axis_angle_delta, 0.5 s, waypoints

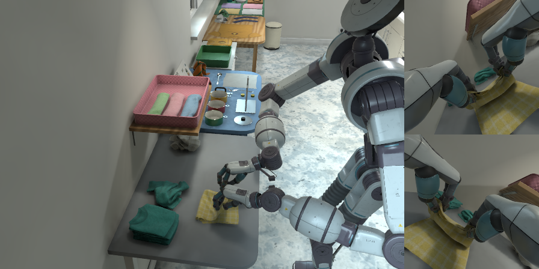R 550 116 828, 52 13 -84, 82 20 54, 0, tips 21 46 154, 31 61 155, 6 61 154. L 548 237 824, 52 -11 -85, -83 18 -53, 0, tips 20 -48 154, 31 -64 155, 6 -63 154. Base. Camera 456 1285 1892, 13 -82 -56, -99 -15 -1

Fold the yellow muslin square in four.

right position: -1.8 -0.3 -2.7; rotation: 0.05 -1.00 0.05 2.5; gripper: 0.0; thumb: 0.4 3.6 -1.6; index: -0.3 -2.2 -1.0; middle: 0.1 -0.8 -0.4
left position: -2.0 0.2 -2.7; rotation: -0.15 -0.99 0.00 2.7; gripper: 0.0; thumb: 0.5 -3.4 -1.4; index: -0.2 2.5 -1.1; middle: 0.1 1.0 -0.5
base: 0.0 0.0 0.0
